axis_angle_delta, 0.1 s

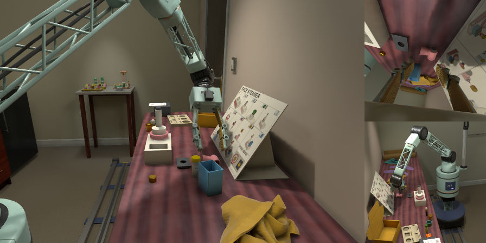R 410 -617 85, -71 -2 -71, 9 -99 -7, 80. Base. Camera -388 -441 423, 95 -8 -29, -8 -100 0

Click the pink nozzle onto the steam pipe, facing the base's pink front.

position: -0.1 -0.1 -1.0; rotation: -0.62 -0.62 0.49 0.2
base: 0.0 0.0 0.0
